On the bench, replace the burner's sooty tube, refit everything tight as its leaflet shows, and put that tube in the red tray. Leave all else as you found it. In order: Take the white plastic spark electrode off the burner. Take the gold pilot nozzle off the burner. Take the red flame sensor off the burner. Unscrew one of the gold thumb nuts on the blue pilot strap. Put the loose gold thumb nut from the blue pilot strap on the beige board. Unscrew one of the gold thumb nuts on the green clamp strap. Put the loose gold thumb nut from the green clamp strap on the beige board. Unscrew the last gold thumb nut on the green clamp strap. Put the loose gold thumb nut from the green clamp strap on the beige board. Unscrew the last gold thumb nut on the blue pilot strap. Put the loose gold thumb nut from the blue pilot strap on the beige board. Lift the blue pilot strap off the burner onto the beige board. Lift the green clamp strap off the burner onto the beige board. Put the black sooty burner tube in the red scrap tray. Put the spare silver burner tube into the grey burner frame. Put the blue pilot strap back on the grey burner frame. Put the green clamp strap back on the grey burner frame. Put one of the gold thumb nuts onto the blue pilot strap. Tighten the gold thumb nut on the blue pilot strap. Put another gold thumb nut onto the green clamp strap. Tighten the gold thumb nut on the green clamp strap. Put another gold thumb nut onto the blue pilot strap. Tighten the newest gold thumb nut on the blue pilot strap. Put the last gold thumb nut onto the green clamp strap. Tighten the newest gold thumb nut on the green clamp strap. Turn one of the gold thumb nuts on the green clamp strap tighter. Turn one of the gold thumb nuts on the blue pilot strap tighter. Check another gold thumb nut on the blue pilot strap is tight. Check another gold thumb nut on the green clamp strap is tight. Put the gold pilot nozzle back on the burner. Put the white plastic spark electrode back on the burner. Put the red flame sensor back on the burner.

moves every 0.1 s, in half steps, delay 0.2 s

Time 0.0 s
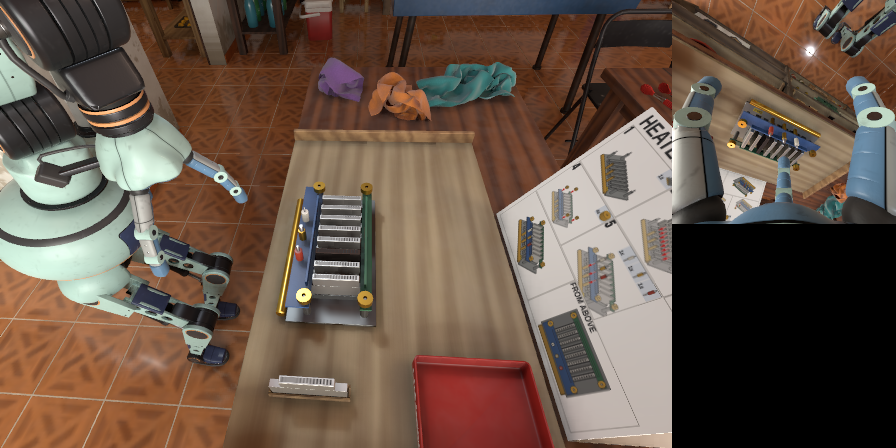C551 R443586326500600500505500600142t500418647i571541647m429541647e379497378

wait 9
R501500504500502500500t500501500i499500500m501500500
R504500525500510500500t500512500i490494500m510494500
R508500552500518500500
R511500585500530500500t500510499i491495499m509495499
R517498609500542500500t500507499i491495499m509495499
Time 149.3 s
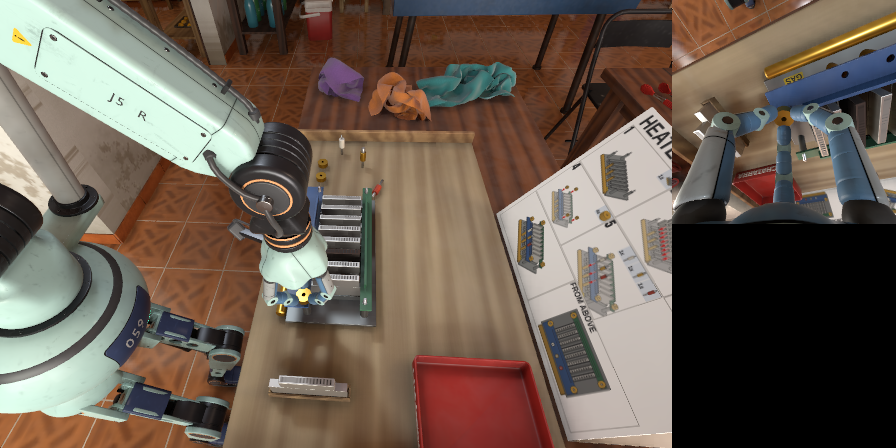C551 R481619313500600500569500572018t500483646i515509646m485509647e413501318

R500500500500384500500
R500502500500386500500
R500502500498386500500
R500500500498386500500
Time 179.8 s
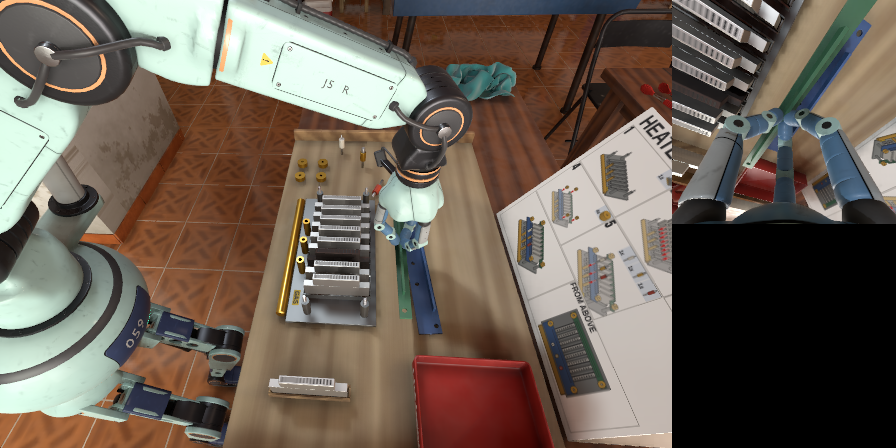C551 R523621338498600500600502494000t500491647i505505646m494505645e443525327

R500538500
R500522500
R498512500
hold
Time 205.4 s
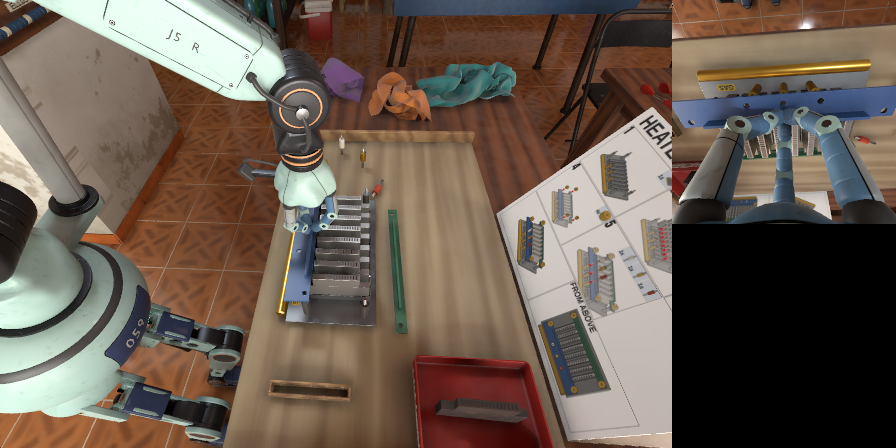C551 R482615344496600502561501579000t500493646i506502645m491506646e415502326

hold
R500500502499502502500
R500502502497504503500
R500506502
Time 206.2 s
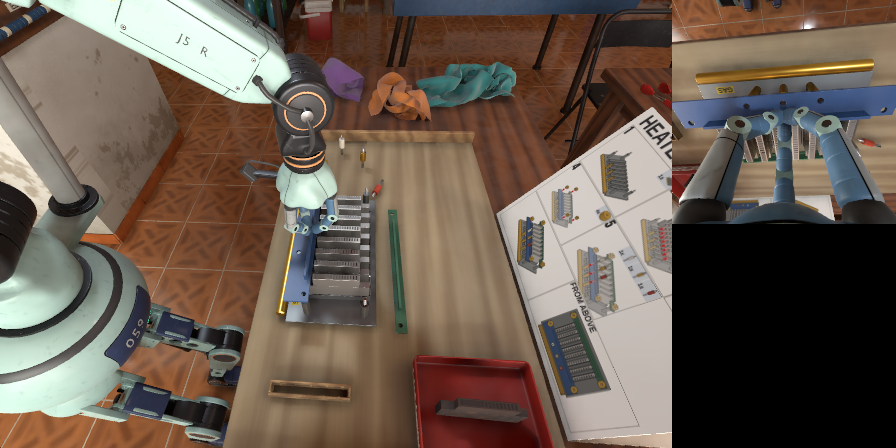C551 R482616344495600500562503578000t500493646i506502645m491506646e417503327

R500508500
R500510500
R500510500
R500510500
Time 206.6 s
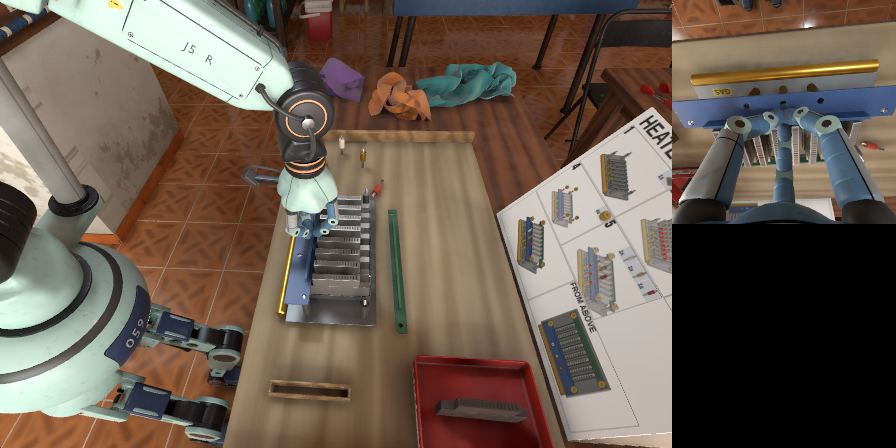C551 R482619345495600500562503578000t500493646i506502645m491506646e418504327

R500508500
R500504500
hold
R500502500
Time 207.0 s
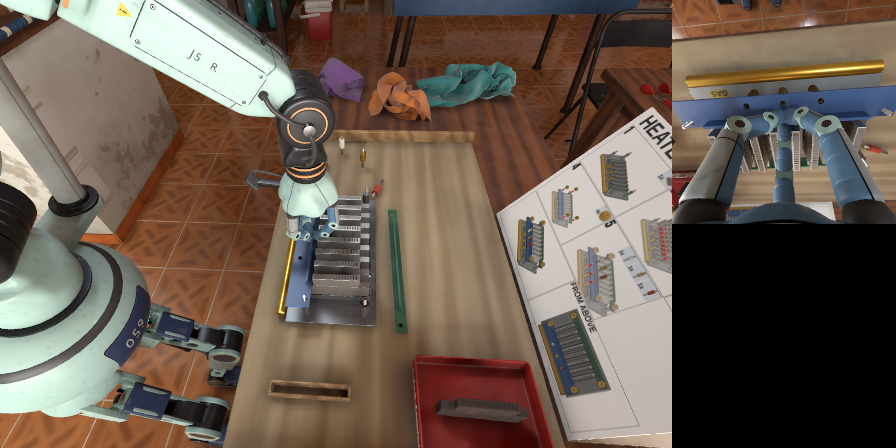C551 R482621345495600500562503578000t500493646i506502645m491506646e419505327

hold
R500498500
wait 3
R500500500t500513492i484492489m517488488
R500504500t500506497i493496496m508494496
Rt500499500i501500500m499500500
R500502500500502500500t500497500i503502500m498501500
R500502498500500500500t500495500i504503500m496502500
R500500498t500492500i506505501m494503500
R500490500t500493500i506506501m494503500
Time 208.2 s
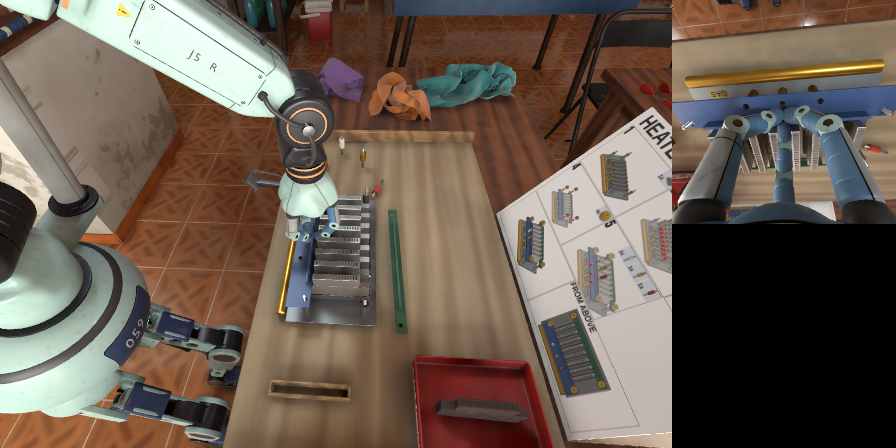C551 R482621345495600500563503578005t500490646i509503645m489507647e419505327

R500480500i504504501m494502500
R500468500t500499500m495501500
R502462500500502500500m499500500
R520464497500512500500m502499500
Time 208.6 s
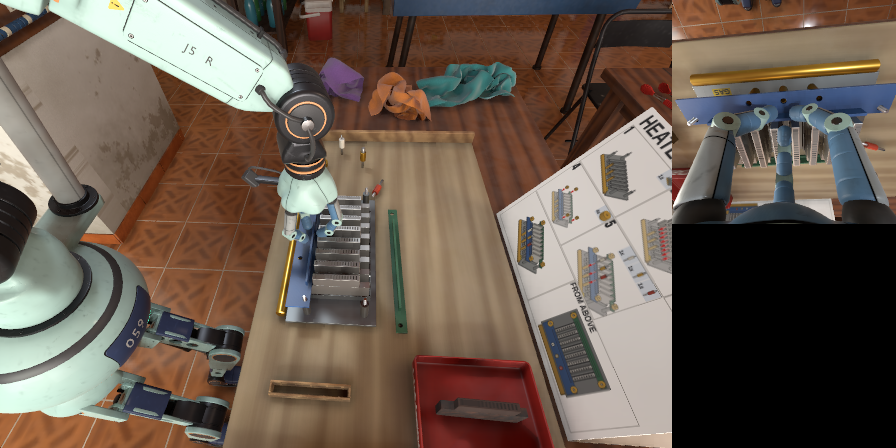C551 R482618344495600500562503578019t500483646i514508646m483510646e418504327

R544472494500526500500
R573484489498540499500
R595492483498552499500
R605500483497560497500
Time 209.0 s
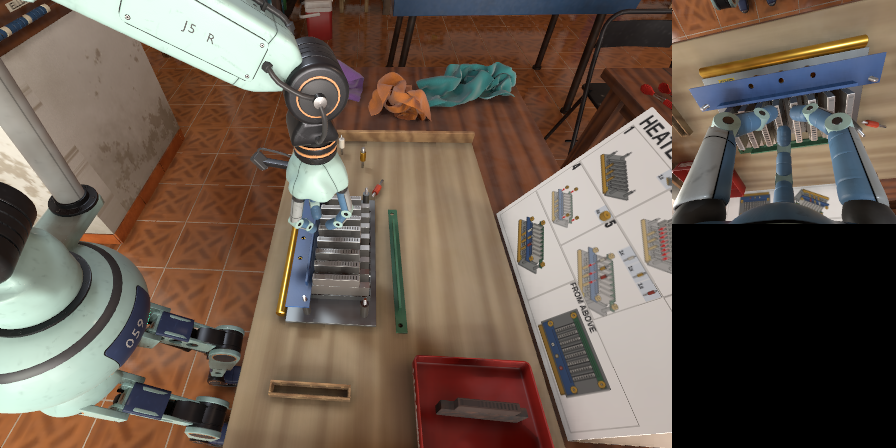C551 R489611343496600501572503569019t500483646i515508646m484509646e418504326

R607506483497564495500
R599522484499562494500
R589540487499560496500
R559558490499550496500
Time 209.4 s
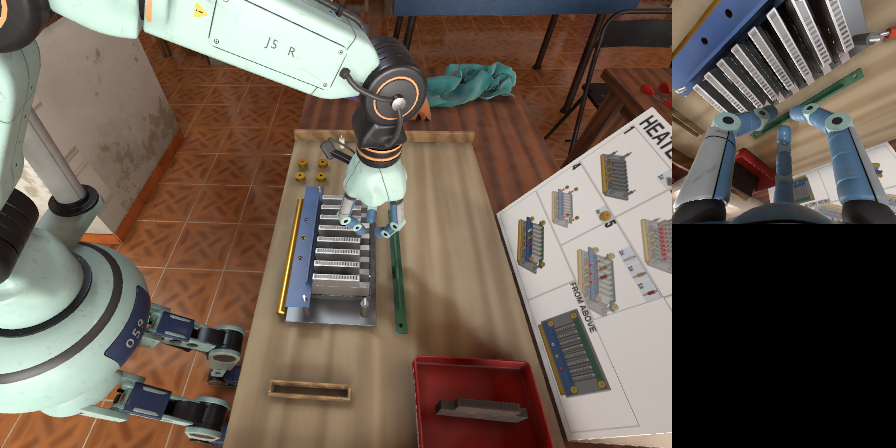C551 R512611340498600500595502530018t500483646i514508646m485509646e432514327

R532566494499538496500
R512552499501522496500
R502530501
R500514500500500498500
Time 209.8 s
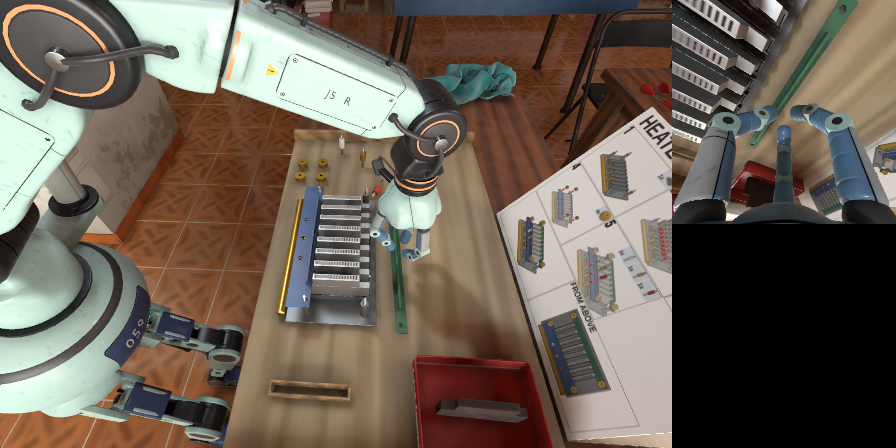C551 R523624338499600500600501496018t500483646i514508646m485509646e444527327

hold
hold
hold
R498512500
R496524501500498500500
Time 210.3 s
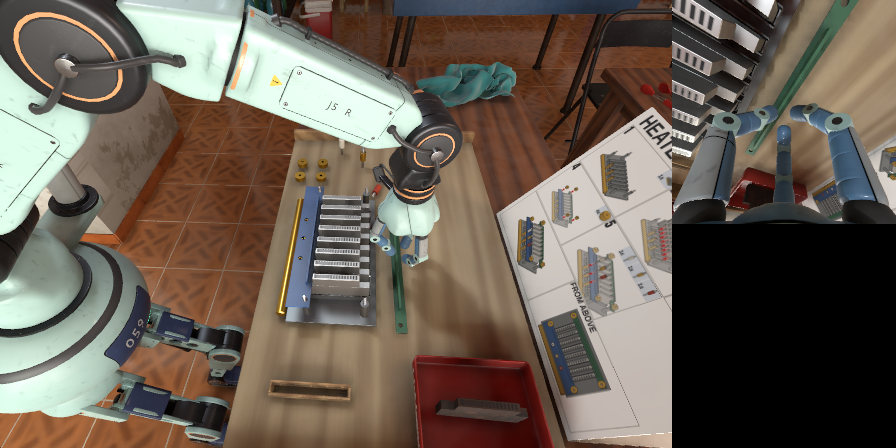C551 R524626338500600500600500495018t500483646i514508646m485509646e445528328

R498532500
R500532500
R500520498
hold
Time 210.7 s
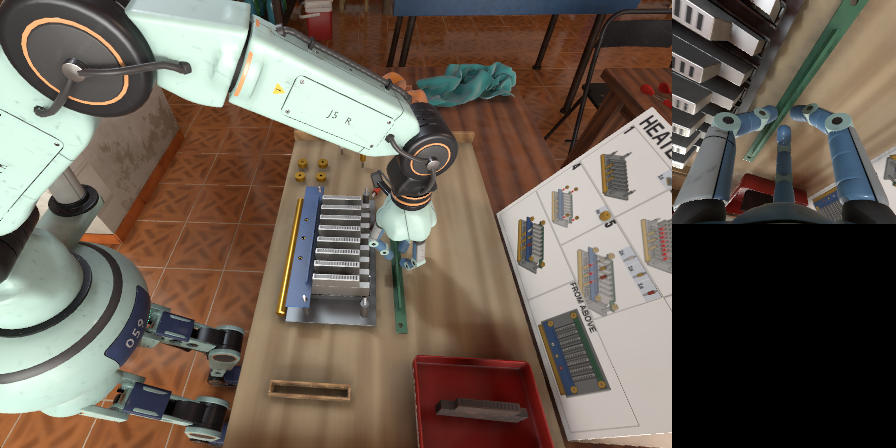C551 R523631338500600500600500496018t500483646i514508646m485509646e446529328

hold
hold
Rt500504500i497498500m504498500
hold
Rt500504500i496498500m504498500
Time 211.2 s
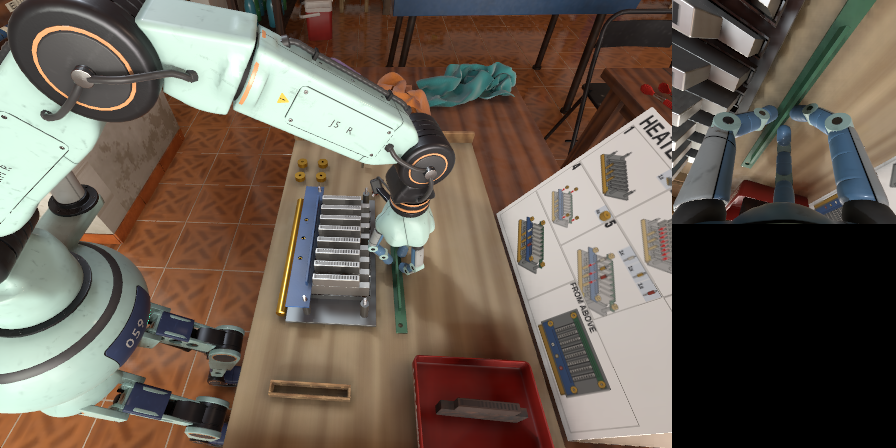C551 R523633338500600500600500496018t500483646i514508646m485509646e447530328

Rt500504500i496498500m504498500
Rt500504500i496498500m504498500
Rt500504500i496497500m504497500
Rt500499500i496497500m500499500
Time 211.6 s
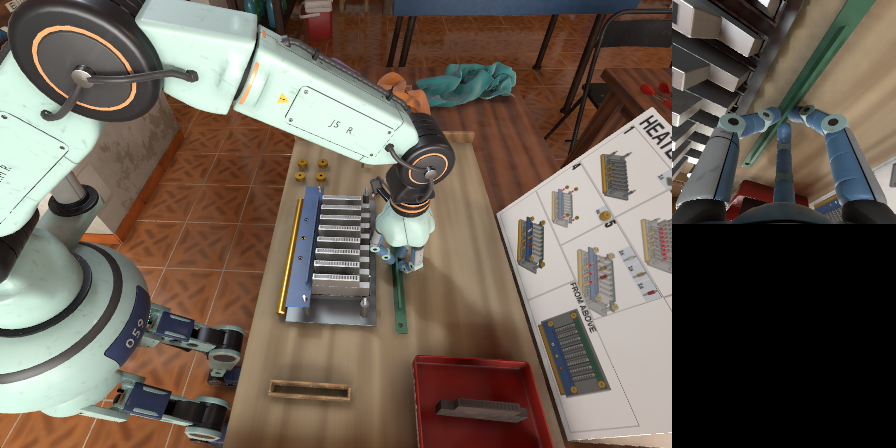C551 R523633338500600500600500496010t500488646i511507647m489507647e447530328

Ri495496500
Ri494496499
Rt500508497i492495495m509495496
R500500500t500515493i486491489m516491490
